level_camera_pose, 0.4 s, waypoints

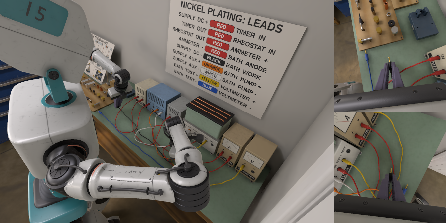R 144 724 528, 32 95 5, -40 18 -90, 11. L -249 720 929, -24 93 29, 77 -1 64, 11. Base. Camera 778, 5 63 78, 100 -7 0
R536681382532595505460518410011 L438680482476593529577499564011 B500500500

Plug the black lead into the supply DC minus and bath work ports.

R536667397529595511498513401000 L451668483491592537597500524001
